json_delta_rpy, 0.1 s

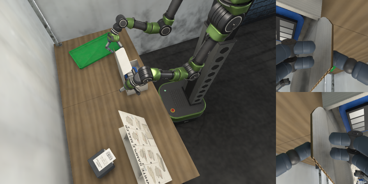R 631 -118 182, 12 51 -85, -97 25 1, 19, tips 0 -18 129, 12 17 130, -12 17 130. L 602 201 181, 21 -48 -85, 91 41 -1, 16, tips 0 16 127, 12 -17 129, -12 -17 129. Base. Camera 625 822 1114, -8 -51 -86, -97 23 -5

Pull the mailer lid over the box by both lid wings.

{"right": {"position": {"x": -0.7, "y": 0.1, "z": 0.1}, "grip": 0.06, "thumb": {"thumb_x": 0.0, "thumb_y": -2.8, "thumb_z": 4.8}, "index": {"index_x": 0.0, "index_y": 1.0, "index_z": 3.1}, "middle": {"middle_x": 0.0, "middle_y": 1.0, "middle_z": 3.1}}, "left": {"grip": 0.10, "thumb": {"thumb_x": 0.0, "thumb_y": -2.1, "thumb_z": -0.7}, "index": {"index_x": 0.0, "index_y": 0.8, "index_z": -1.0}, "middle": {"middle_x": 0.0, "middle_y": 1.7, "middle_z": -1.0}}}
